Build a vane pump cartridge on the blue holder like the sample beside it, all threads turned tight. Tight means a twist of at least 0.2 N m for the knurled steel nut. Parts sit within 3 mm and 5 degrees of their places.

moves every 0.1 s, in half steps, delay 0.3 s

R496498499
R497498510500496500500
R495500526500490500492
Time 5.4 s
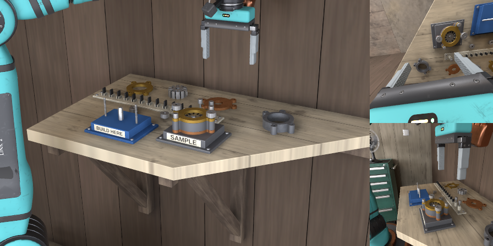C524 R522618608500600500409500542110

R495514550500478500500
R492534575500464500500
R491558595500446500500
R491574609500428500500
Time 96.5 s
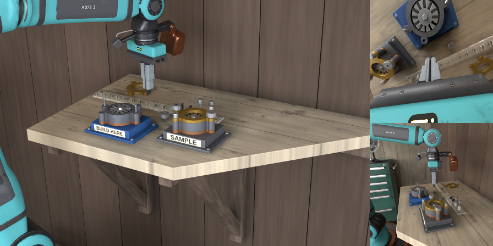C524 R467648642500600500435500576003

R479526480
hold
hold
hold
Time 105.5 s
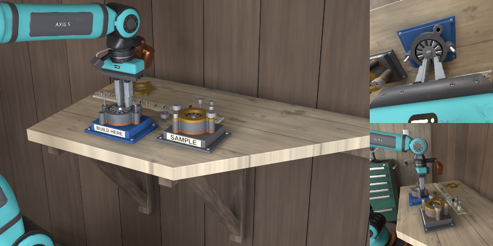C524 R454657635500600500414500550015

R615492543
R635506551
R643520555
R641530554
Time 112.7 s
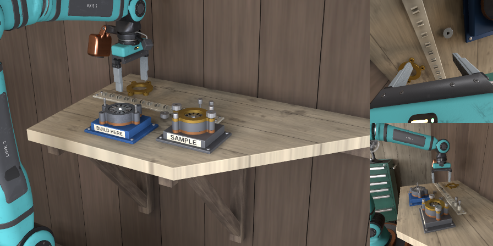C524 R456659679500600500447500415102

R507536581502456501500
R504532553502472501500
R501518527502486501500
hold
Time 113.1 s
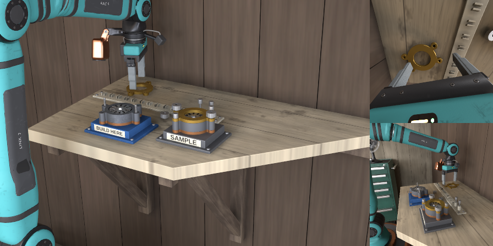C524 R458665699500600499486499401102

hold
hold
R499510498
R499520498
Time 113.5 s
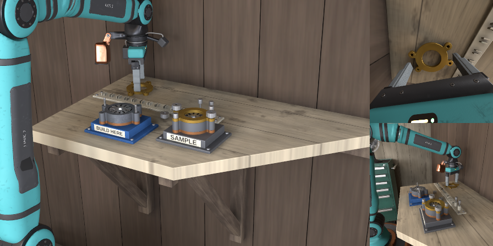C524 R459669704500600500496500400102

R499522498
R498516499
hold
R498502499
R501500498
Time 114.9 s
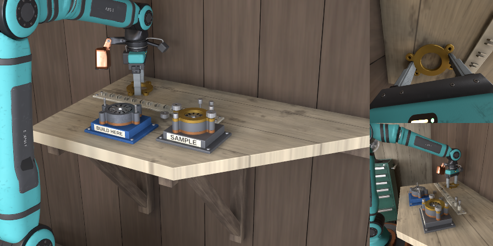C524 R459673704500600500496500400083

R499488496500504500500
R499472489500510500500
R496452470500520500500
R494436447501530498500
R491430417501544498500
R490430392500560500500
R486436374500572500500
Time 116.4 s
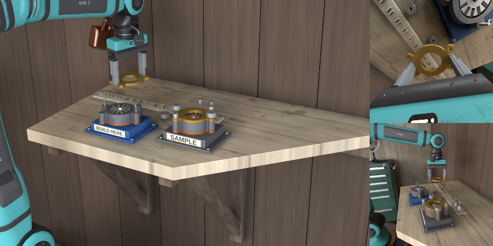C524 R454650664500600501420500439083

R488500389500556500500
R493524419498542499500
R495540449498528499500
R499536475498518499500
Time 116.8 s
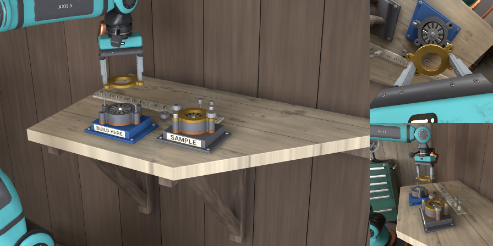C524 R452644641500600501401500484083

R499522489
hold
hold
hold
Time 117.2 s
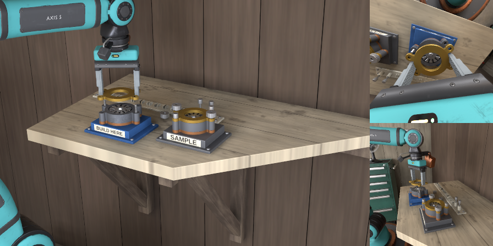C524 R451649630500600500400500504083

hold
R501498498
R500500500
R500504500
R500508500
R501510498
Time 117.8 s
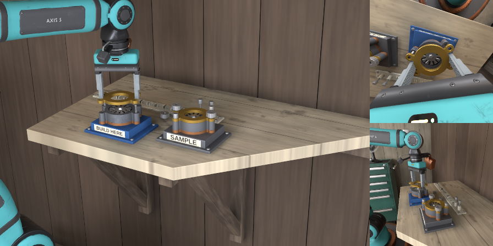C524 R451651630500600500400500505083

R499512498
R499512498
R499512498
R499510498
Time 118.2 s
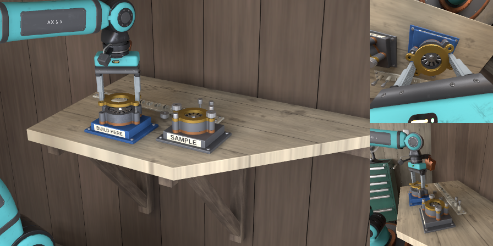C524 R451652630500600500400500505083

R501510498
R499510498
R499512498
R499508498
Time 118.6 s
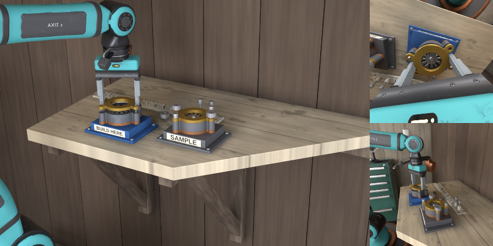C524 R451655630500600500400500505083

hold
hold
hold
R498500499500500500514
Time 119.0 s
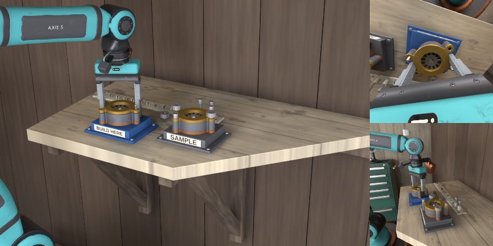C524 R451657630500600500400500505083

hold
hold
R501498498
R501494498
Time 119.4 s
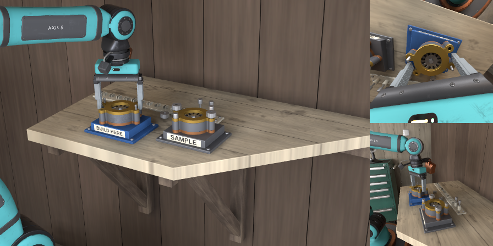C524 R451657630500600500400500505097

R501478498
R502460499
R512434503500504500500
R531420508500510500460
R567430522500518500460
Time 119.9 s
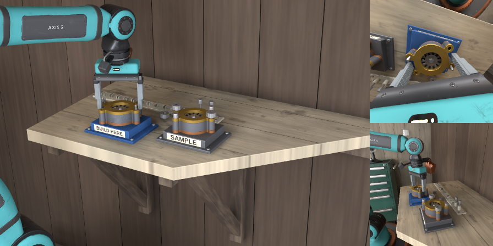C524 R451657630500600500400500505097

R603456534500526500460
R628488541500532500460
R637512543500534500471
R637524543501536498500
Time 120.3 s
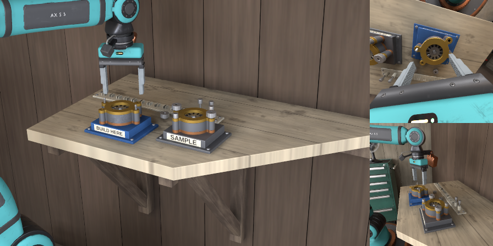C524 R455645632500600500400500510074

R637530543501536498500
R632536542501536498500
R624544540501532498500
R601552531499524498500
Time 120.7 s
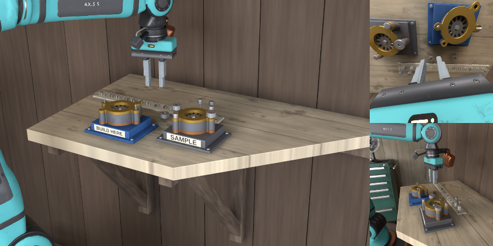C524 R477645639499600500404499529027

R578556525499518498500
R546554514
R521548506501506498500
R504530501
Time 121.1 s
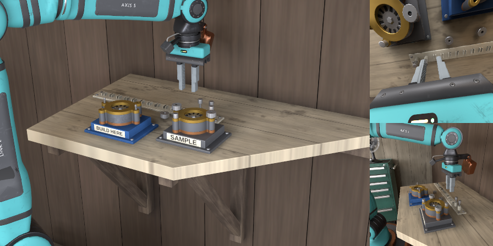C524 R499652645499600500411499546027

R498514499
hold
hold
hold
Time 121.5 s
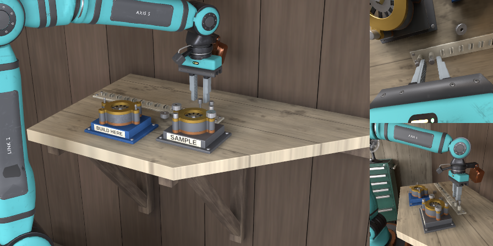C524 R505661647500600500414500551027

hold
R498498499500500500473
hold
hold
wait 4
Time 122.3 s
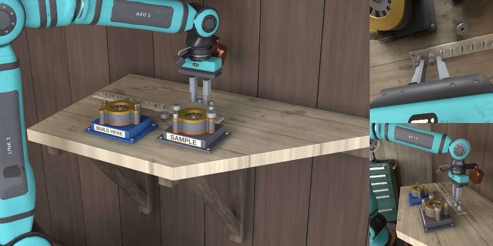C524 R505662647500600500414500551027

hold
R498486499
R498466499
R498436499
R497410497
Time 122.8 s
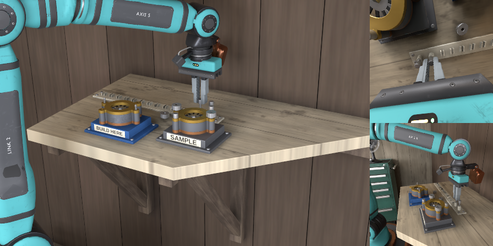C524 R505662647500600500414500551012

R477406492
R444424479
R406450466
R380472455
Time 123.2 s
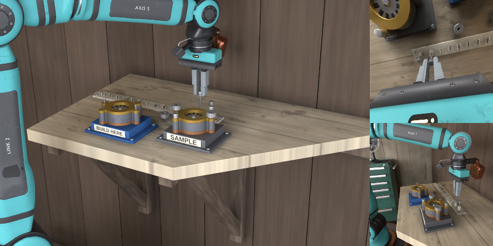C524 R505653647500600500414500551012

R366484451
R362490450
R360490450
R360490450
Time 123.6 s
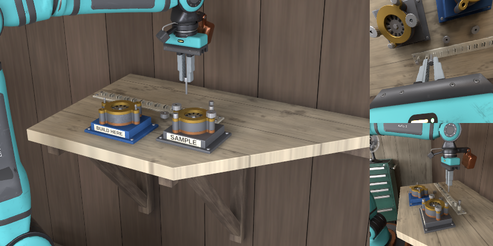C524 R493643643500600500414500551012

R362492450
R366494451
R376496454
R391500458
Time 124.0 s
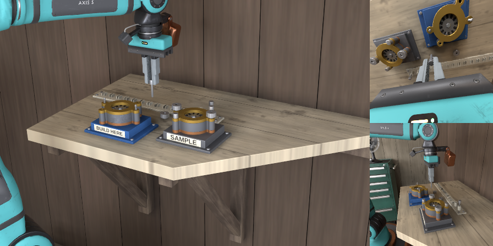C524 R470642635501600500414501551012

R412506466
R434514474
R459516485
hold
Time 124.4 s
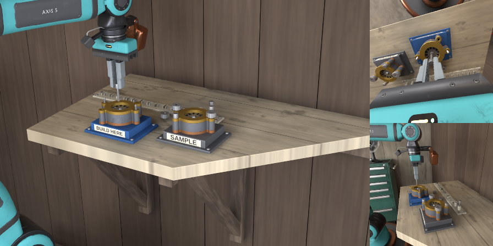C524 R448641628501600500414501551012

hold
hold
hold
hold
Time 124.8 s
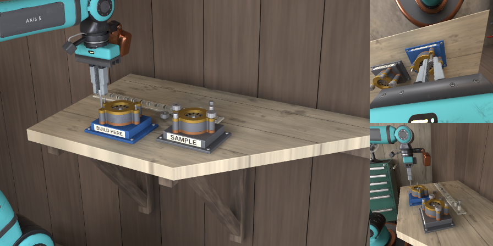C524 R439644624500600500414500551012

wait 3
R501500498
R502504499
R502506499
R502506501
R500506500
R498504499
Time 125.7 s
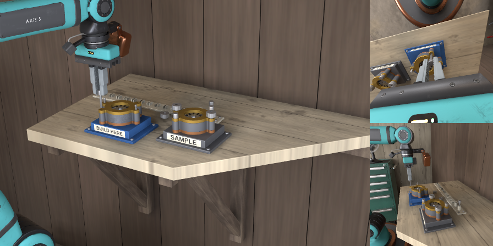C524 R439644624500600500414500551012

R498506499
R498506499
R501510498
R501512498
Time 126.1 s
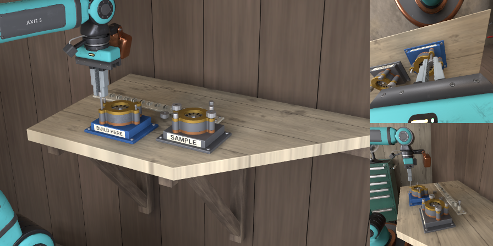C524 R440646625500600500414500551012

R501512498
R500512500
R500512500
R500514500
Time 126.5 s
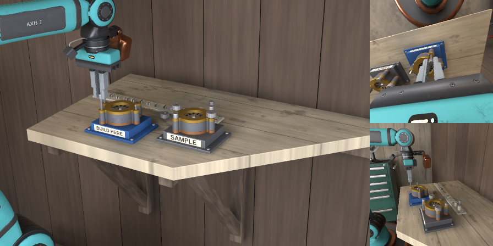C524 R439647625500600500414500551012

R499514498
R499514498
R499512498
R500512500
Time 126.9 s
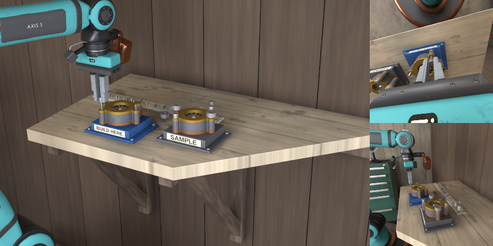C524 R440650625500600500414500551012

R500512500
R500514500
R501514498
R501512498
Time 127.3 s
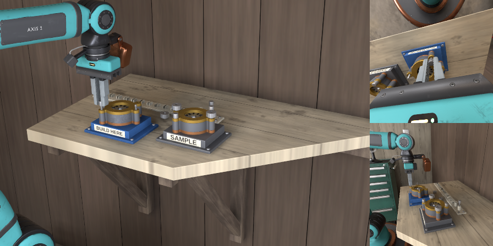C524 R439652625500600500414500551012

hold
hold
hold
hold
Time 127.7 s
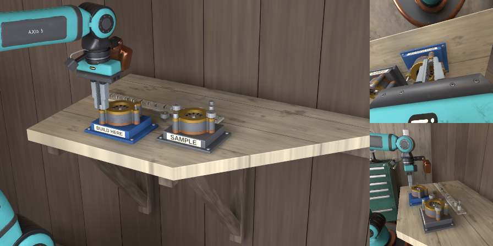C524 R439655625500600500414500551012

R501498498500500500514
hold
hold
hold
R498488499
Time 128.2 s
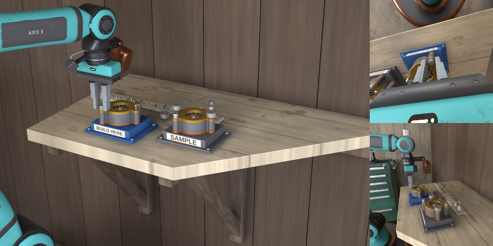C524 R440655625500600500414500551026

R498470499
R515454504
R547448511
R585456521
R616472531
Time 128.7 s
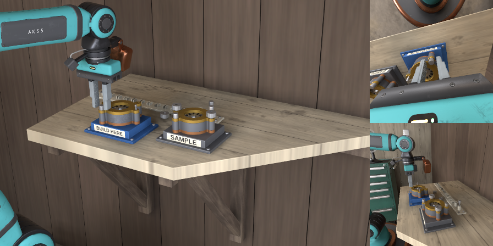C524 R439653625500600500414500551026

R637488537
R645496537
R650500536
R648500536
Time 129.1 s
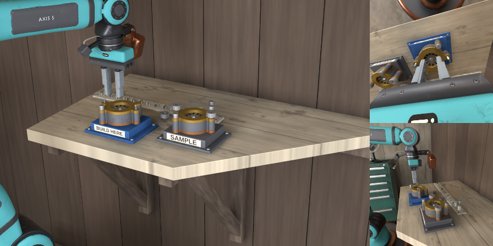C524 R451646627500600500414500551026

R650502536
R647504538
R643512537
R638526535
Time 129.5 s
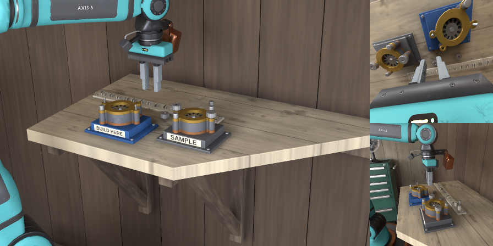C524 R475646634499600500414499551026

R616542529
R587560521
R555564513
R523560506
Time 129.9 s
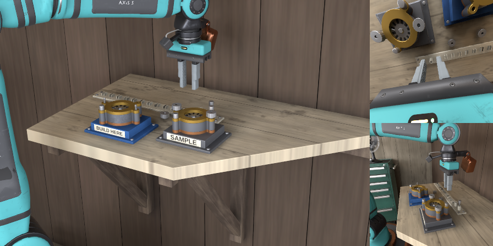C524 R500648640499600500414500551026

R508544502
hold
R498508499
hold
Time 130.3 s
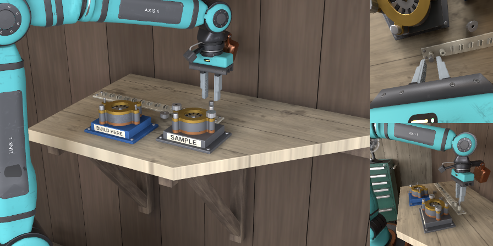C524 R513658643499600500414500551026

hold
hold
hold
hold
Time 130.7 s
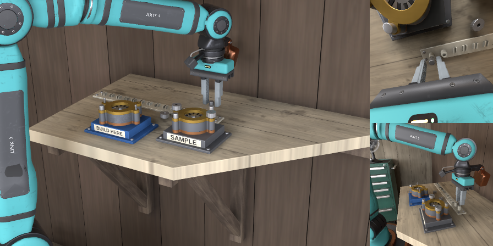C524 R513662643500600500414500551026

R494496498
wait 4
R498498499500500500474
hold
hold
hold
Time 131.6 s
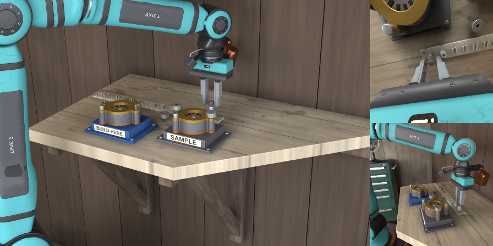C524 R512661643500600500414500551026

R498484499
R498462499
R498430499
R497402497
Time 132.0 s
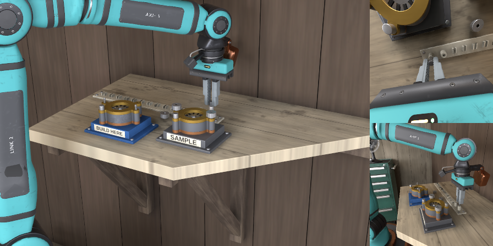C524 R512661643500600500414500551012

R472400495
R427426487
R381456480
R355476476
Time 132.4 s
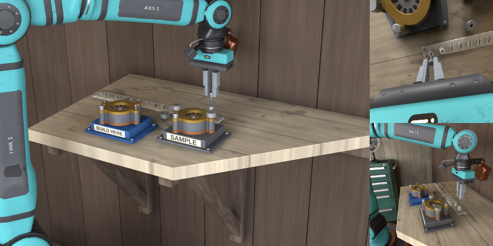C524 R513653643500600500414500551012

R348484473
R348490473
R358492474
R372498476
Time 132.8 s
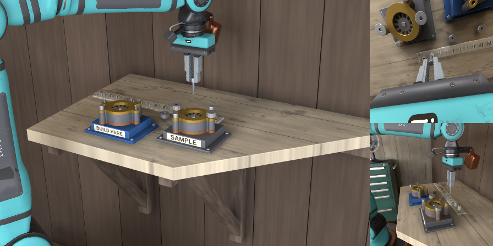C524 R497643641500600500414501551012

R397504481
R423514486
R451516491
hold
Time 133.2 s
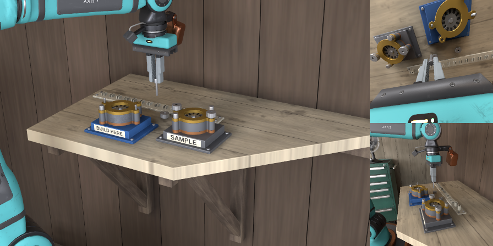C524 R473641637501600500414501551012

R488504497
hold
hold
hold
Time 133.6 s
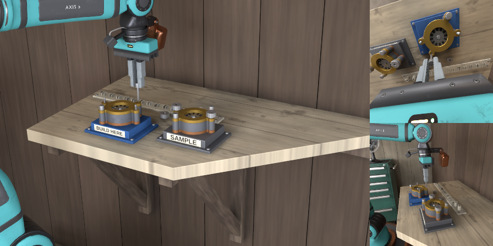C524 R463644635500600500414500551012

hold
hold
R501498498
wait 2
R501500498
R502502499
R502504499
R501506498
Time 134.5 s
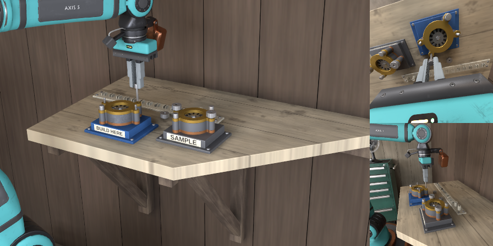C524 R462644635500600500414500551012

hold
R498504499
R498504499
R498506499
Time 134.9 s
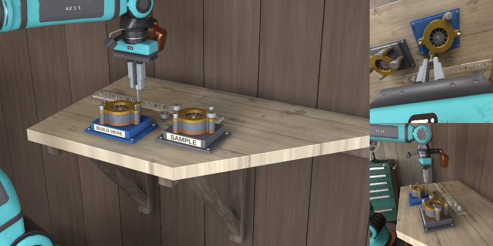C524 R463645635500600500414500551012

R499508498
R499510498
R499512498
R499514498
